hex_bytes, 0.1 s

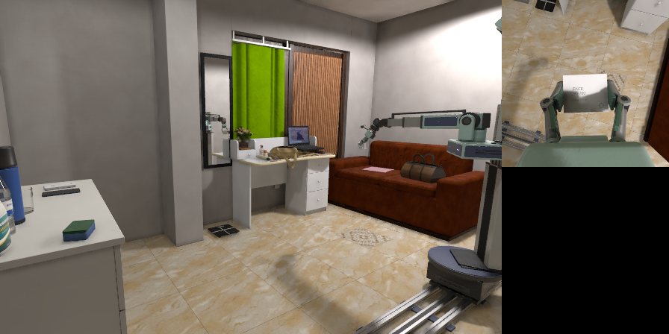R 980 244 2592, -45 82 36, 63 0 78, 65. Base. Camera 1212, 0 17 99, 100 0 0

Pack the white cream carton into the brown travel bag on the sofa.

80080080080080080059571C6BD7B7
